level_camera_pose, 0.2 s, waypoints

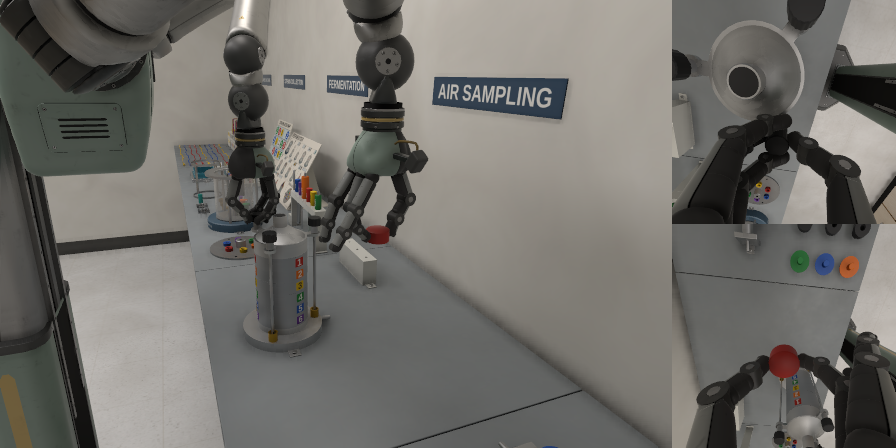R 66 214 615, 1 100 1, -86 1 -51, 28, tips 0 -24 145, 23 87 142, 0 22 146, -23 77 145. L -167 280 871, 0 100 0, -89 0 -45, 20, tips 0 12 143, 23 -1 142, 0 -25 148, -23 1 141. Base. Camera 527, 1 32 95, 100 -2 0
R517554404501600501414501449028t500500500i500500500m500500500r500500500 L458570468500600500411500455020t500500500i500500500m500500500r500500500 B500500500

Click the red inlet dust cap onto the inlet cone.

R516554404501600501414501449013t500525490i500502498m500460478 L458570468499600500402499482005t500483491i500501500m500532488r500499501
